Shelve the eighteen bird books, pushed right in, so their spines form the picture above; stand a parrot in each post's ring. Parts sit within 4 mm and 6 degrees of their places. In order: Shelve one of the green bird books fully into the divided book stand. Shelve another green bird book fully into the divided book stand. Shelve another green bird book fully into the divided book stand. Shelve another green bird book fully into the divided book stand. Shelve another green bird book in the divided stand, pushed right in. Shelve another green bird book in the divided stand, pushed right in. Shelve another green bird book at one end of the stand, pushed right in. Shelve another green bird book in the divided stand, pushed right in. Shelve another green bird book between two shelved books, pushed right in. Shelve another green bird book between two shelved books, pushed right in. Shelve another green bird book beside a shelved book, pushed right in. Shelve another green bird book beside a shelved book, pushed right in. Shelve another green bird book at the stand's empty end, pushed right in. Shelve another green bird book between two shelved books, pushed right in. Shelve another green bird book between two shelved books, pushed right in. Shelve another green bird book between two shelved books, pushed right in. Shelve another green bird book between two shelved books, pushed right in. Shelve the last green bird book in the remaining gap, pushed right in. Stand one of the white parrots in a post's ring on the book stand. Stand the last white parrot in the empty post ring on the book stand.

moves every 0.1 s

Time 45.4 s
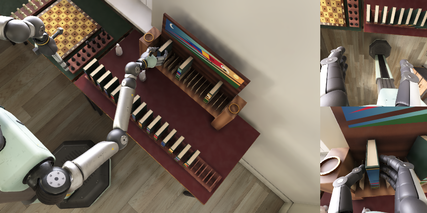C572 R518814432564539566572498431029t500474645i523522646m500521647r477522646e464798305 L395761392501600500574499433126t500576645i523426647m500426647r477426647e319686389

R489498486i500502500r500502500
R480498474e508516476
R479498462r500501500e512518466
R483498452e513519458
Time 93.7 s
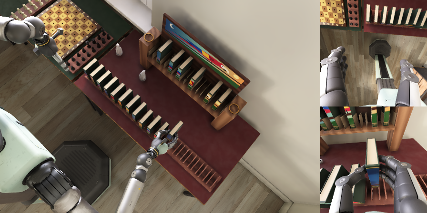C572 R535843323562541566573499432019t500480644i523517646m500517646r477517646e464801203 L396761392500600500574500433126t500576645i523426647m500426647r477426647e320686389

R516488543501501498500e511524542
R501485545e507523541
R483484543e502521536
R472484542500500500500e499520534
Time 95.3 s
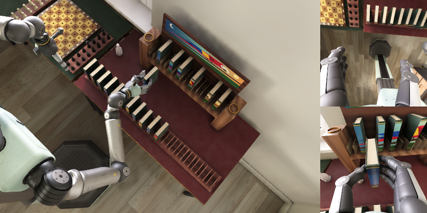C572 R495820394564540566572498431019t500480644i523517646m500517646r477517646e466818272 L395761392500600500574500433126t500576645i523426647m500426647r477426647e320686389

R467485537e494486548
R470486535e491486545
R474487531e489488539
R485489526e487492529
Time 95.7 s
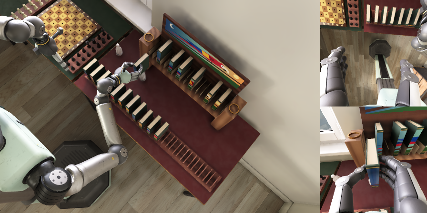C572 R483814410564540566572498431019t500480644i523517646m500517646r477517646e463811291 L395761392501600500574499433126t500576645i523426647m500426647r477426647e320686389

R498493522e487497521
R508496517e489500513
R511499513e491501509
R509499508
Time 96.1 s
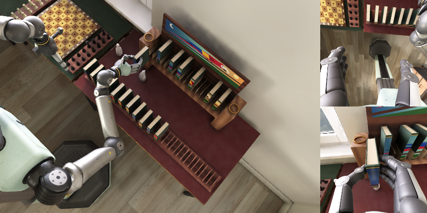C572 R485813420564540565572497431019t500480644i523517646m500517646r477517646e459810298 L395761392501600500574499433126t500576645i523426647m500426647r477426647e319686389

R505498504
R502498501
R501498499
hold
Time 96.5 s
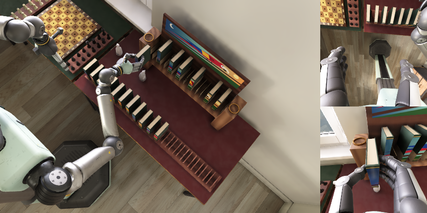C572 R486812421564540566572498431019t500480644i523517646m500517646r477517646e458810299 L395761392501600500574499433126t500576645i523426647m500426647r477426647e319686389

hold
hold
Rt500523490r500487495
hold
R500498497
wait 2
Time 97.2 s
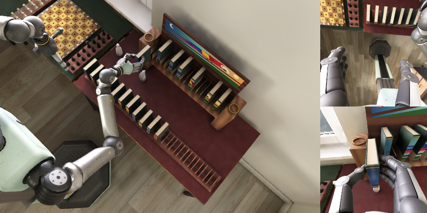C572 R487812421564540566572498431019t500480644i523517646m500517646r477517646e458810298 L395761392501600500574499433126t500576645i523426647m500426647r477426647e319686389

hold
R502499501
R504500504
R506500507
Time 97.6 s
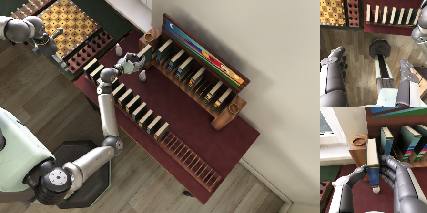C572 R488813423564540566572498431019t500480644i523517646m500517646r477517646e458810299 L395761392501600500574499433126t500576645i523426647m500426647r477426647e319686389

R507498507
R505498504
hold
hold
hold
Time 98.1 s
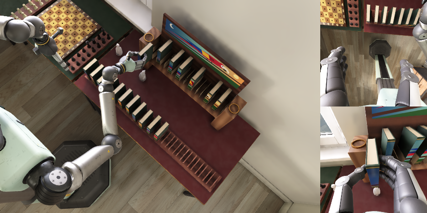C572 R490813425564540566572498431019t500480644i523517646m500517646r477517646e456810301 L395761392501600500574499433126t500576645i523426647m500426647r477426647e319686389

R508498508
R516498517
R518498520e495488517
R517499518e497487516
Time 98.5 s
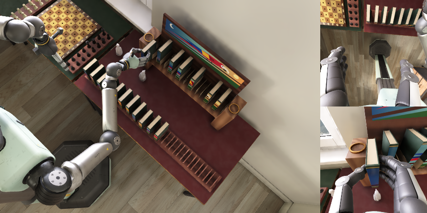C572 R495813431564540566572498431019t500480644i523517646m500517646r477517646e455807305 L395761392501600500574499433126t500576645i523426647m500426647r477426647e319686389

R512502512
R506506506
R502504501
hold
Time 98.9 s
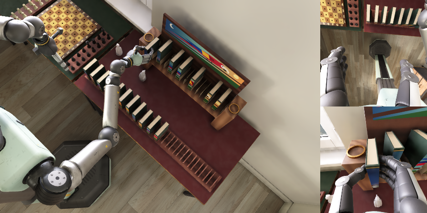C572 R499815435564540566572498431019t500480644i523517646m500517646r477517646e453805309 L395761392501600500574499433126t500576645i523426647m500426647r477426647e319686389

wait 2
Rt500517493i500490496m500490496r500490496
Rt500506498i500496499m500496499r500497499
R501500500t500499500i500501500m500501500r500501500
hold
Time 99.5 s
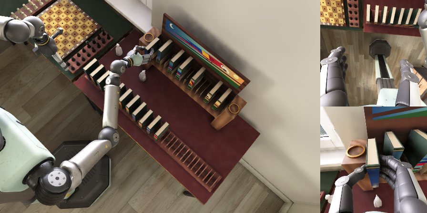C572 R499815435564540566573498431022t500480644i523519647m500519647r477519646e453805309 L395761392501600500574499433126t500576645i523426647m500426647r477426647e320686389

Rt500499500
Rt500498501i500500499m500500499r500500499
Rt500496501i500502500m500502500r500502500
Rt500495501i500503500m500503500r500503500
Rt500494501
Rt500493501i500501500m500501500r500501500
R500501498t500492501
